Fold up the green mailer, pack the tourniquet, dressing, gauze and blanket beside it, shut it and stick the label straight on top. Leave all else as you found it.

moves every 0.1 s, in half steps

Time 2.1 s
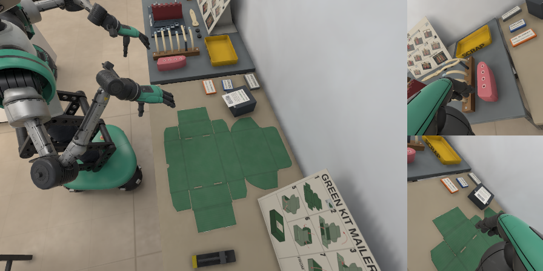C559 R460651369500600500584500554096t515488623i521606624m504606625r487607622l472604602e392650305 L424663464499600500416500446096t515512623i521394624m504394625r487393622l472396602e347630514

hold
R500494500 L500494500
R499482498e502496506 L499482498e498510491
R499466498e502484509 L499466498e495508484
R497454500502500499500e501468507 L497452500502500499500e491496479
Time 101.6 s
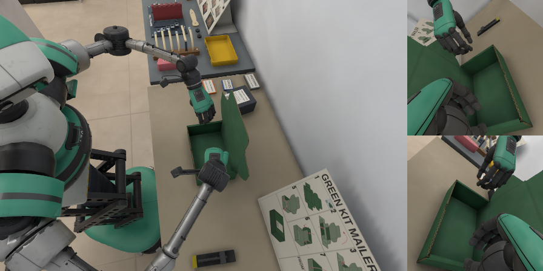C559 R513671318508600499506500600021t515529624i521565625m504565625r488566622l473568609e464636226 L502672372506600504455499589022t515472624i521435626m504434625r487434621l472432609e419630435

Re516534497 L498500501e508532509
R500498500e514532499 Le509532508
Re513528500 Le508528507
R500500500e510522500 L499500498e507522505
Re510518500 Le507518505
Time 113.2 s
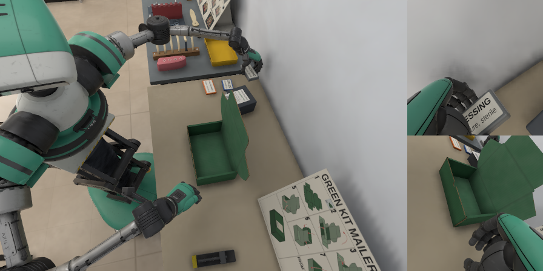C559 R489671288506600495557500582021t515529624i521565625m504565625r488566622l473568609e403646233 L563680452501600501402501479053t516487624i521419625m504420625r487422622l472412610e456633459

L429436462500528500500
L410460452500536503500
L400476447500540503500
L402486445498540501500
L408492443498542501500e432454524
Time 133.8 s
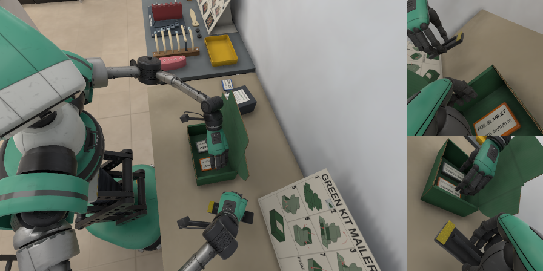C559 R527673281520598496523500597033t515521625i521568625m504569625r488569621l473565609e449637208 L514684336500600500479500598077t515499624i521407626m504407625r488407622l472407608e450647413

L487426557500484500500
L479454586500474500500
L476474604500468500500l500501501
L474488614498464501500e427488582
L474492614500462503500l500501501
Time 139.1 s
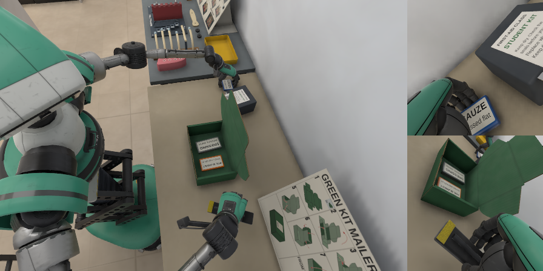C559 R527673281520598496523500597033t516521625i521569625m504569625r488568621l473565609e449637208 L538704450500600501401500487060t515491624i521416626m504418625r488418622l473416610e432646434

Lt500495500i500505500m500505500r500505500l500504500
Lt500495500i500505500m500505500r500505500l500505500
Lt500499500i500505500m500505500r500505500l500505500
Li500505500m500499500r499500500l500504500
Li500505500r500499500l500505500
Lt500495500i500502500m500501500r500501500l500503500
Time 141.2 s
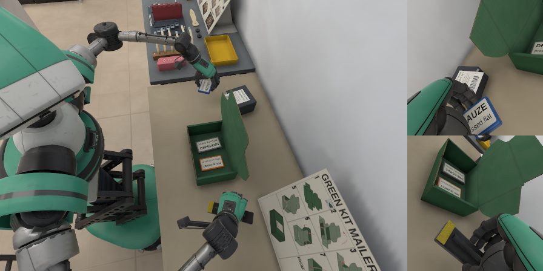C559 R527673281520598496523500597033t515521624i521568625m504569625r488569621l473565609e449637208 L508676420501600501405500531050t516488624i521423625m504423625r487424622l473427609e404635449

L455486406500542503500
L475490402498542501500t499477496m500508498
L495496401498540501500
L511498399498540501500e563520480
L518500395498540501500e575518473
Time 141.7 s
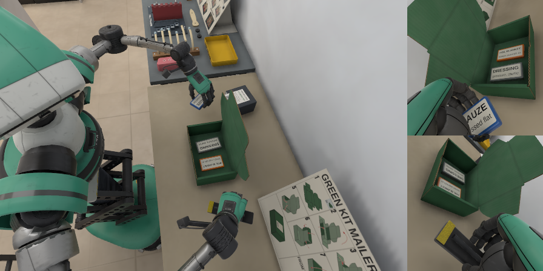C559 R527673281520598495523500597033t515521624i521568625m504569625r488569621l473565609e449637208 L501674393500600501425499566050t515488624i521423625m504423625r487424622l473427609e411637447

L523498392500540500500
L522500387500540500500
L524500386499540498500
L524502386499538498500
L525502385500536500500
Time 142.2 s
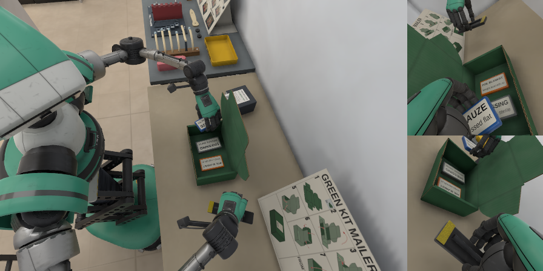C559 R527673281520598495523500597033t515521624i521568625m504569625r488569621l473565609e449637208 L507674364500600501452499588050t515488624i521423625m504423625r487424622l473427609e433643435

L526502386500534500500
L528504388499532498500e574498420
L529504389499532498500
L522502413499526498500
L511502453
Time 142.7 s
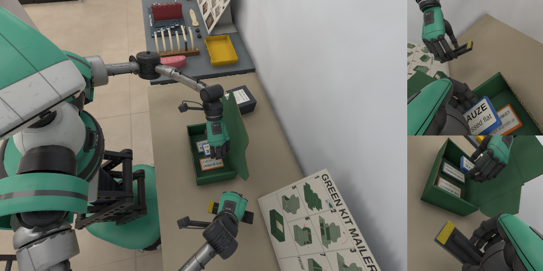C559 R527673281520598495523500597033t515521624i521568625m504569625r488569621l473565609e449637208 L514675338499600501477499597050t515488624i521423625m504423625r487424622l473427609e451643414

hold
Rt501523495m501493498
hold
hold
L500542500
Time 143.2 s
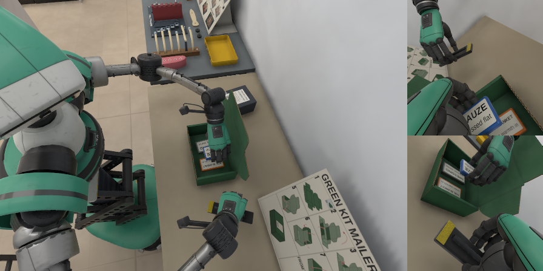C559 R527673281520598496523500597033t515521625i521568625m505569625r488569621l473565609e449637208 L515676335500600500480500598050t515488624i521423625m504423625r487424622l473427609e451643413

L500584500
L500604503
L500590503
L498570501e490524498
L499552498e495514497
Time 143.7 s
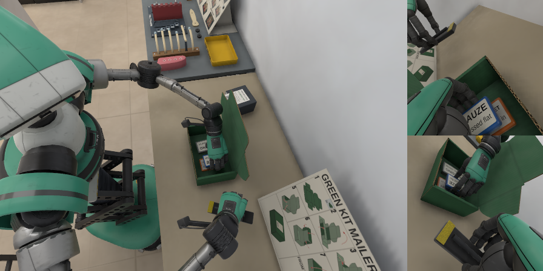C559 R527673281520598496523500597033t515521625i521568625m505569625r488569621l473565609e449637208 L515697336500600500480500598050t515488624i521423625m504423625r487424622l473427609e448652412

L500528500
hold
hold
hold
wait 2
L498496501
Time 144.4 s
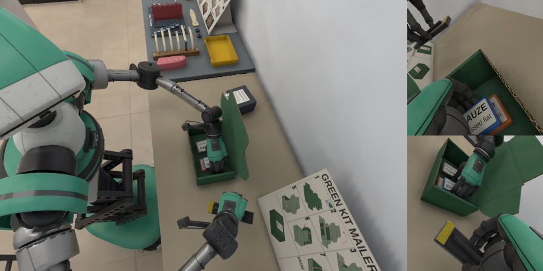C559 R527673281520598496523500597033t515521625i521568625m505569625r488569621l473565609e449637208 L515701336500600500480500598050t515488624i521423625m504423625r487424622l473427609e448653411

hold
Lt498477496i500513498r500503500
hold
hold
Lt500488499i500506499m501504499r500502500
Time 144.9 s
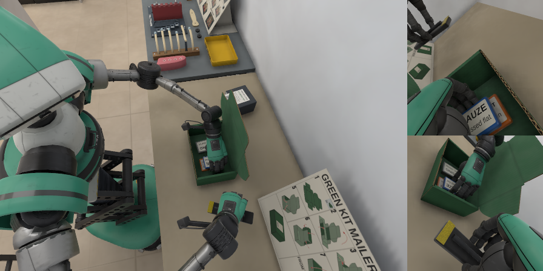C559 R527673281520598496523500597033t515521625i521568625m505569625r488569621l473565609e449637208 L515700336500600500480500598050t514488624i521423625m504423625r487423622l473427609e448653412

Lt501500500i500499500m500501500r500501500
Lt501501500m500499500r500499500l500499500
Rt502523494m500494498 Lt501501500i500498500m500498500r500498500l500498500
Lt500501500i500498500m500497500r500497500l500497500
Lt500502500i500497500m500497500r500497500l500496500
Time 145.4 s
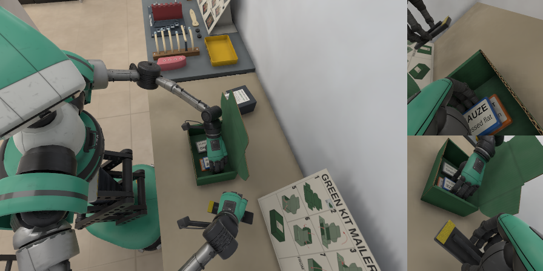C559 R527673281520598496523500597033t516521625i521568625m505569625r488568621l473565609e449637208 L515700336500600500480500598055t515491624i521421625m504421625r487421622l473426609e448653412

Lt500506500i500492500m500491500r500490500l500487500
Lt500507500i500489500m500489500r500488500l500483499
Li500492500
Lt500502500
hold
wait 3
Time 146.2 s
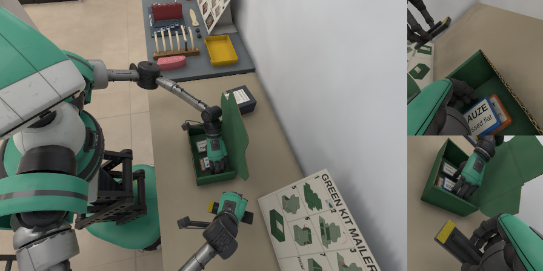C559 R527673281520598496523500597033t516521625i521569625m505569625r488568621l473565609e449637208 L515700336500600500480500598073t515498624i521410626m504409625r487409622l473407608e448653412

L500484500
L500458500
R491498520500506500500 L500428500
R471498557500518500500 L499410498
R462498590500526500500 L498402510500498500500
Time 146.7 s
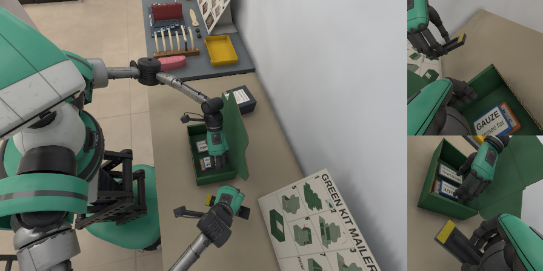C559 R523673288520598494530500595033t516521625i521569625m505569625r488568621l473565609e450638209 L515685335500600500480500598073t515498624i521410626m504409625r487409622l473407608e449648413

R468498603500528500500 L491408528500494500500
R479500607500528500500 L486424553500488500500e484466547
R484500608500528500500t500523494 L479448576501484502500
R484500608500528500500 L476466594500480503500
R484498608502528499500 L474478601498478501500
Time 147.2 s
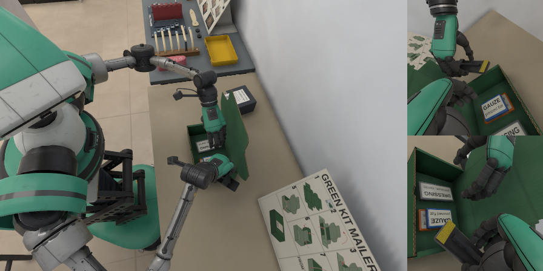C559 R519673312517598489550501586033t516521625i521569625m505569625r488568621l473565609e463647223 L511671350500600501469499595073t515498624i521410626m504409625r487409622l473407608e444642425

R484500608502528499500 L472484602500476500500
R484502608500528500500 L472488599501478502500
R485504609500528500500 L472492599501478502500e430484556
R488504610500528500500 L474494601500478500500
R490522590499522498500 L472494602500476500500
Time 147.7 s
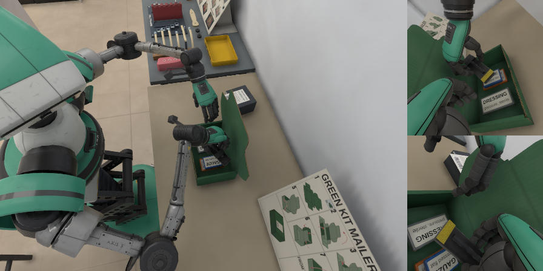C559 R515674342514598485572501570033t516521625i521569625m505569625r488568621l473565609e476653250 L503668378501600500448500586073t515498624i521410626m504409625r487409622l473407608e425639440

R493554555499514498500e505518550 L472496602500476503500
R498578522e490526513 L474496601501478502500
R499584506502502499500e483530495 L474496598500478500500
R499574498e482528491 L477498577500482500500
R499558498e487520490 L487500541
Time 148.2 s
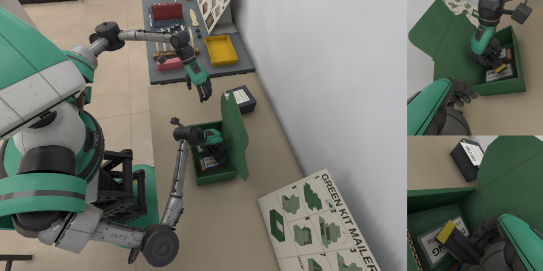C559 R514692347514598484575500566033t516521625i521569625m505569625r488568621l473565609e475659256 L497667402500600500434500575073t515498624i521410626m504409625r487409622l473407608e407634449

R500538500
R502518499 L502500499501500502500
hold
hold
hold
hold
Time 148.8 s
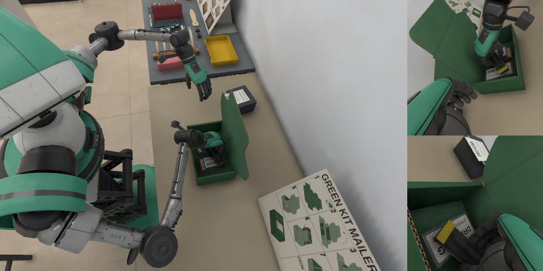C559 R514696347514598484575500566033t516521625i521569625m505569625r488568621l473565609e474660255 L497667402500600500433499575073t515498624i521410626m504409625r487409622l473407608e406634449

hold
R498498501
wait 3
Rt499512498i500494499m500497499r500498499
Rt499500500i500499500m500499500r500499500
Rt500499500i500501500m500501500r500501500l500501500
Rt500499500i500502500m500502500r500502500l500502500
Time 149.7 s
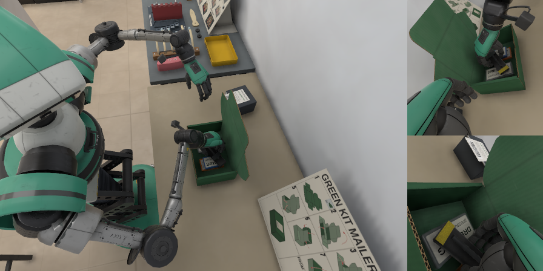C559 R514696348514598484575500567037t516518625i521570626m505570626r488569621l473565609e474660255 L497667402500600500433500575073t515498624i521410626m504409625r487409622l473407608e406634449

Rt500499500i500502500m500503500r500503500l500503500
Rt500498500i500503500m500503500r500503500l500504500
Rt500494500i500508500m500508500r500508500l500512500
Rt500492500i500510500m500510500r500511500l500515500
Rt500495500i500508500
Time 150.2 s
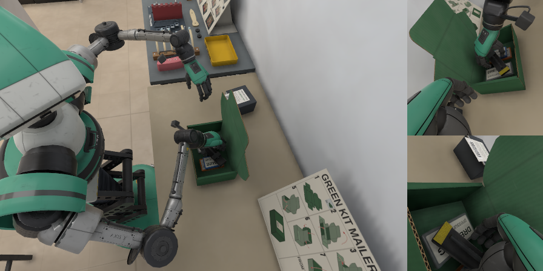C559 R514696348514598484575500567050t516513625i521578626m505578626r488578621l473578610e474660255 L497667402500600500433500575073t515498624i521410626m504409625r487409622l473407608e406634449

Rl500507500
Rl500503500
hold
R500482500
R500452500
R499418498
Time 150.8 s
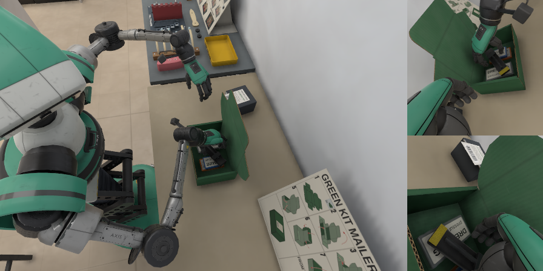C559 R514690348514598484575500566056t516511625i521582626m505582626r488582621l473585609e475659256 L497667402500600500433499575073t515498624i521410626m504409625r487409622l473407608e406634449

R501398494501498502500
R503400472503492503500
R507420435502484506500
R509446403505476509500e482472404
R512464385506472511500
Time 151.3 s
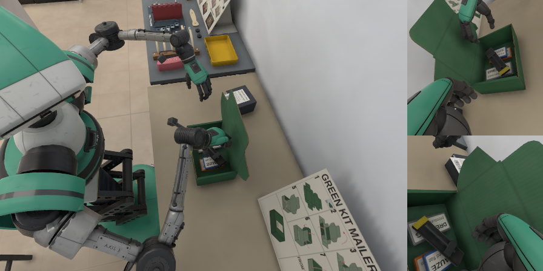C559 R515670334511599489566501576056t516511625i521582626m505582626r488582621l473585609e476651246 L497667402500600500434500575073t515498624i521410626m504409625r487409622l473407608e406634449

R513478379506472511500
R513486382506470511500
R513490382506470511500
R513494379506470511500
R513496379507470512500
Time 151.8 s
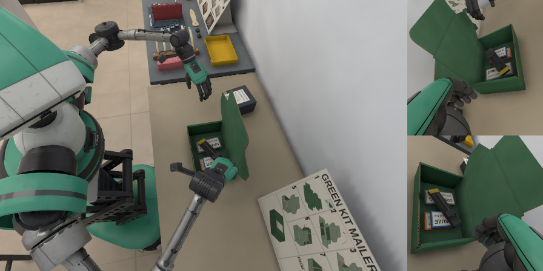C559 R518667304505600497544501590056t516511625i521582626m505582626r488582621l473585609e462646221 L497667402500600500433500575073t515498624i521410626m504409625r487409622l473407608e406634449

R513498379507470512500
R512498406505478509500
R507500451502488506500
R502502486
hold
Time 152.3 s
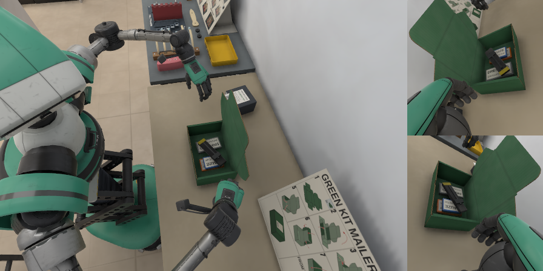C559 R520666289500600500531500595056t516511625i521582626m505582626r488582621l473585609e454642213 L497667402500600500433500575073t515498624i521410626m504409625r487409622l473407608e406634449

hold
hold
R502500499
R502502499
hold
hold
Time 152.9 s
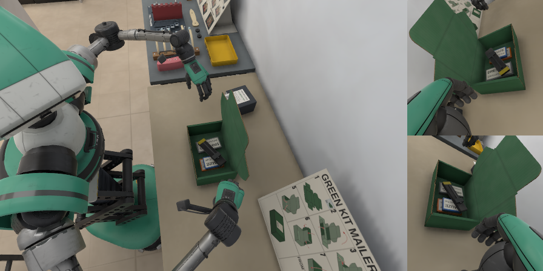C559 R520667289499600500531500595056t516511625i521582626m505582626r488582621l473585609e454642213 L497667402500600500433500575073t515498624i521410626m504409625r487409622l473407608e406634449

hold
Lt505497501i500496499
Lt530481500i501485497m500490500r500496500l500499500
Lt552455487i503467488m500468497r499483498l497493497
Lt550433469i505461481m500456489r497463489l493483491
Lt518425455i504470480m501454479r496458481l490476484
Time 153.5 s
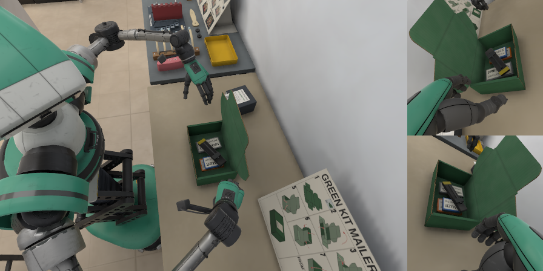C559 R520667289499600500531500595056t516511625i521582626m505582626r488582621l473585609e454642213 L497667402500600500433499575057t576442604i525371610m504369619r485379616l468395602e406634449

Lt487442462i502484487m501475485r497469480l490475478
Li501492492m500489491l494487486
Lt488489493i501494494m500494494r499493493l498495494
Lt495496498l500499499
R501500494502498496500t499494500i500506500m499506500r500506500l500506499 L489486493497492497500
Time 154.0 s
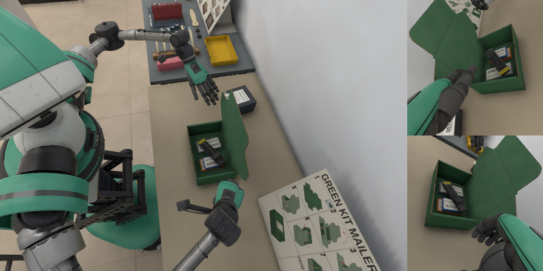C559 R520667289500600500531500595057t516511625i521582626m505582626r488583621l473585609e454642213 L497667402500600500433500574030t557397574i527357597m504347602r482355597l460377585e406634449

R503502487508492491500t499489500i500512500m499512500r500512500l500511497 L474460480494480492500t498499500
R503504482513488487500t500486500i500515500m500515500r500515500l499512496 L461440467491470489500l500499498
R504506479514488486500t500490499 L462432459490466488500t501500500
R505506481514488486500 L471438454490466488500t500500499
R506508482514488486500e475484482 L481442451490466488500t501500500l499499499
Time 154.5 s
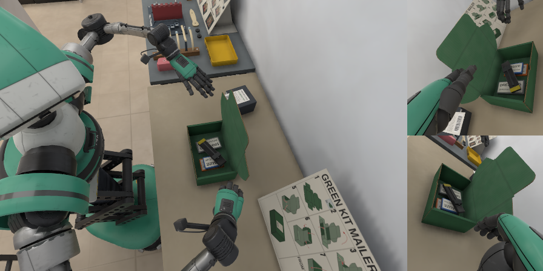C559 R522668285511599512521486597088t515496624i521599626m504598626r488599621l472598605e448641209 L489652392511599494416512553030t557397574i527357597m504347602r482355597l461378586e396628451

R509508482514488486500l501500500 L487450449490466488500t499500500
R508506481514488486500 L492454445492466486500
R506506482516486487500 L496462441493466485500l500499498
R506506482516486487500 L504468438493466485500t498499500
R509508482514488486500l499501500 L516476433494466487500
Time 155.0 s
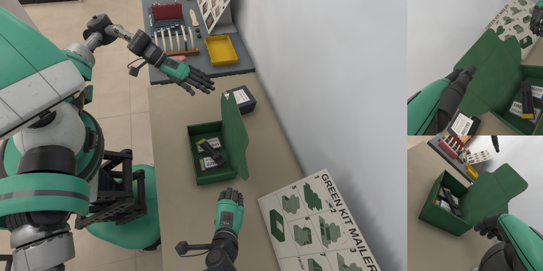C559 R524669281520594527507472596088t515496624i521599626m504598626r488599621l473598605e443639205 L489642378526596493407527525030t556396574i527357597m504347602r482355597l460378586e401628451

R509506485514488486500 L532480425496466485500l500499499e617520470
R509506485513488487500 L548482420497468484500
R509506485513488487500 L563484416499468483500l500498498
R509506485514488486500 L573490418499468483500l500498498
R509506485516486487500 L582496423500466484500
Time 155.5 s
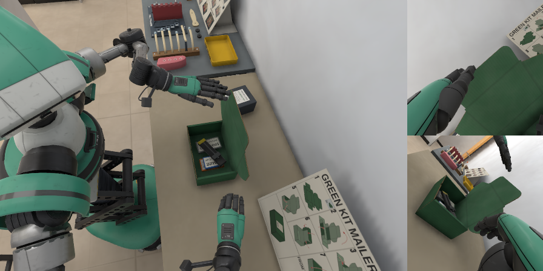C559 R526671277528587540493460591088t515496624i521599626m504598626r488599621l472599605e441641205 L505638358540592501408540497029t556396574i527357597m504347602r482355597l460376584e434633436

R509504485516486487500 L590508440502470486500
R509504485514488486500 L598524459503474487500e567502423
R505504491510490490500 L579530480504480492500l500501501e540502447
L541518493
R500500500502498499500 L499512498l500501501
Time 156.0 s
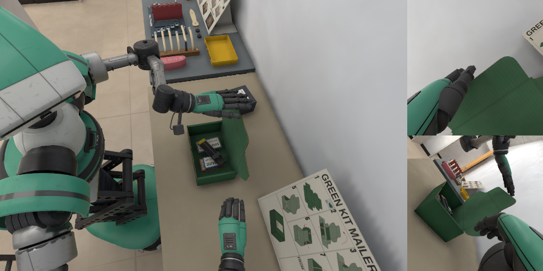C559 R528672275531581550482453586088t515496624i521599626m504598626r488599621l472599605e442646207 L522642350545589510413546483029t556396574i527357597m504347602r482355597l460377585e450633419

L465520498
R498498501 L444526491
L439526488500500500500
L440526486
L442532488e495512504
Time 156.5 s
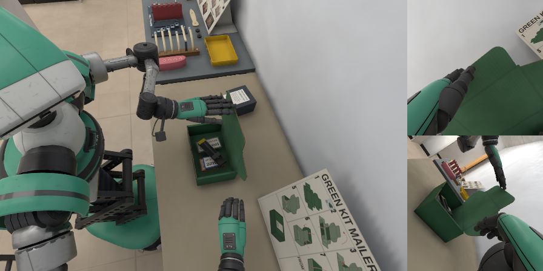C559 R528671275531580551482453586088t515496624i521599626m504598626r488599621l472599605e442646207 L508648348547588510414548483031t556396574i527357597m504343598r482355597l460377585e448637420

L448544490e494516502
L457556491m500505506e494522502
L469566494e491528502
L480576498m500513518e488532502
L493584501m500518525e485532504
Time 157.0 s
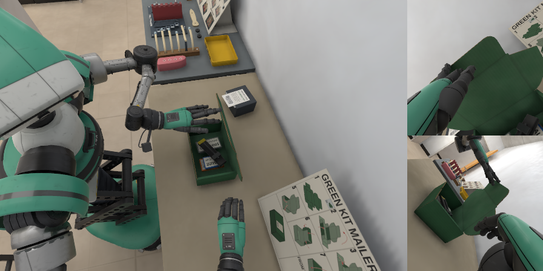C559 R528671275531580551482453586088t515496624i521599626m504598626r488599621l472599605e442646207 L499659346551585510416552483038t556396574i527357597m504330573r482355597l460377585e446642421

L505592503m500523533e485532504
L525580506m500515519e487526506
L533552506m500499500e490514503
L528532506m500495496
L514514504m500496497
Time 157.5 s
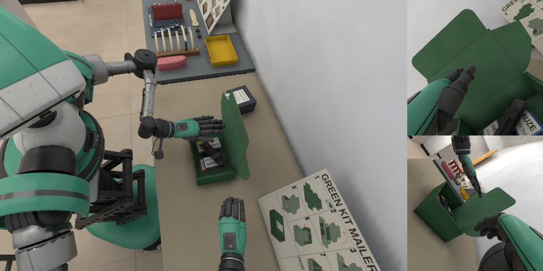C559 R528671275531580551482453586088t515496624i521599626m504598626r488599621l472599605e442646207 L504675347546588510413547483029t556396574i527357597m504347603r482355597l460377585e444647422

L485498504498504507500
L449486507495510519500m500500499
L429482517495516529500m500499498
L431478530497522531500e454472558
L447478543499528527500m500498497e438460570
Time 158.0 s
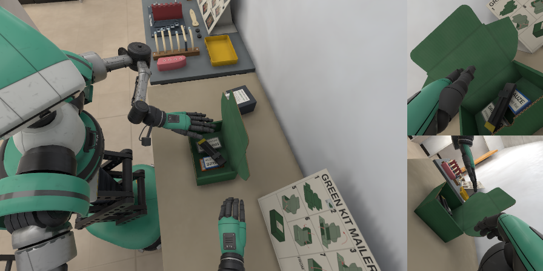C559 R528671275531580551482453586088t515496624i521599626m504598626r488599621l472599605e442646207 L491672351529596503405529493029t556396574i527357597m504348604r482355597l460377585e437645430

L464476554500532523500
L476476566502534522500
L484474572502536519500
L486474578501536514500
L488476581502536512500
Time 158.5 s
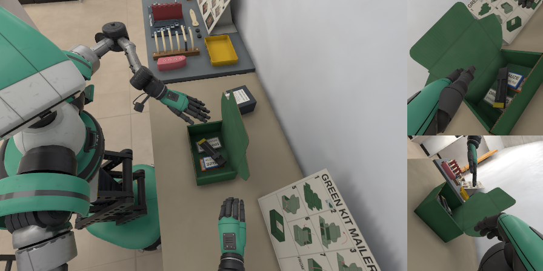C559 R528671275531580551482453586088t515496624i521599626m504598626r488599621l472599605e442646207 L485666368513599498404513523028t556396574i527357597m504349606r482355597l460377585e414633447

L492478586501538507500
L500480590498538504500
L518474586494536499500
L542466574491536495500
L554462557490536490500
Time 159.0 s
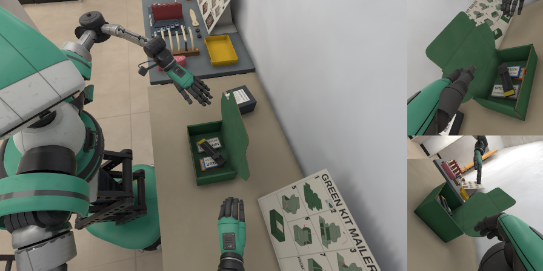C559 R528671275531580551482453586088t515496624i521599626m504598626r488599621l472599605e442646207 L488660387511599492415514550028t556396574i527357597m504349606r482355597l460377585e394626451

L552460543490536488500
L536468535493534485500
L516484536498532481500
L500502541500532477500
L492514545500530474500
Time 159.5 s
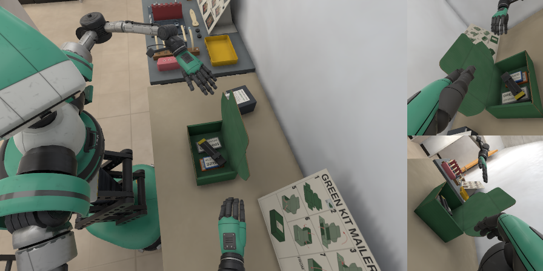C559 R528671275531581551482453586088t515496624i521599626m504598626r488599621l472599605e442646207 L495654398523596481439529574028t556396574i527357597m504349606r482355597l460377585e394627451

L494526546499528473500
L498534545499526473500
L502542550497526471500
L506548552497524471500
L511556555499524470500
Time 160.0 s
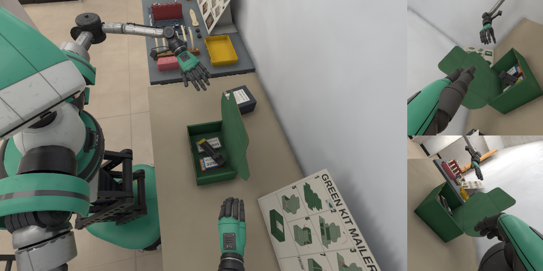C559 R528671275531580551482453586088t515496624i521599626m504598626r488599621l472599605e442646207 L496663409539588473463542583028t556396574i527357597m504349606r482355597l460377585e389628451

L517562556499526470500
L516550546498520476500e529524497
L510526522500510487500e517508499
L504504505
hold
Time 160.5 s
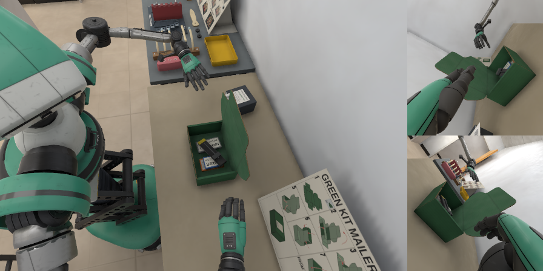C559 R528671275531581550482453586088t515496624i521599626m504598626r488599621l472599605e442646207 L499672417548581466482547586028t556396574i527357597m504349606r482355597l460377585e393632451

hold
hold
hold
R501500502
hold
R498498501
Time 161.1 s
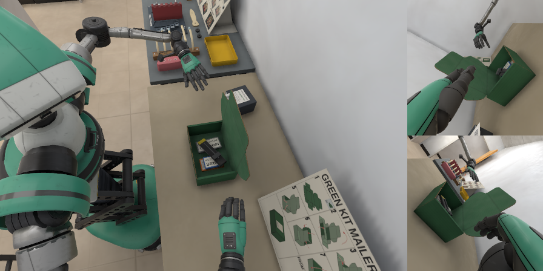C559 R528671276531581551482453586088t515496624i521599626m504598626r488599621l472599605e442646207 L499672417548581467482547587028t556396574i527357597m504349606r482355597l460377585e393632451

hold
hold
Lm500499498
Lt510508504i499505505m500503502
Lt523533521i497511512m500509508r501504505l500501502
Lt514562538i496525521m500522513r503514513l503506507
